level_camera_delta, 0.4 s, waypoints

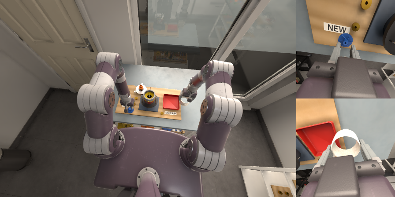R 304 784 439, 0 100 0, 99 0 -13, 84. L -152 813 380, 0 100 1, 99 0 -13, 32. Base. Head 7 60. Camera 888, 0 87 49, 100 0 0

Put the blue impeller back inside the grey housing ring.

R500499500500500500490 L500539500500500500500 B500500500
